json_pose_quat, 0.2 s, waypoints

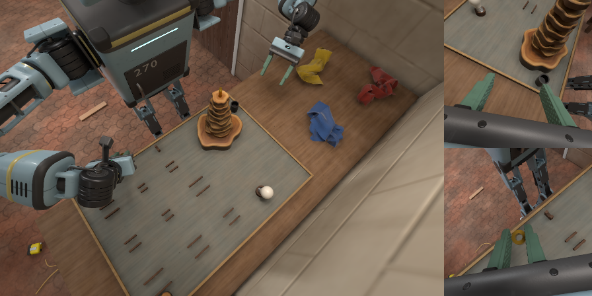R 326 -292 168, -60 32 -73, 48 88 -1, 21. L 418 291 204, 19 -68 -71, -96 -27 0, 70. Base. Camera 706 -228 794, -29 29 -91, 64 76 4
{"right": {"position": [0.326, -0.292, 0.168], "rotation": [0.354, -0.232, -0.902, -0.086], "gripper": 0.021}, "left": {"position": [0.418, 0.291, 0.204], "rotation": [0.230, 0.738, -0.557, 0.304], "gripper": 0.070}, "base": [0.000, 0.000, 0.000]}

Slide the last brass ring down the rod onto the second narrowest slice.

{"right": {"position": [0.335, -0.243, 0.193], "rotation": [0.349, -0.270, -0.891, -0.106], "gripper": 0.000}, "left": {"position": [0.417, 0.291, 0.204]}}
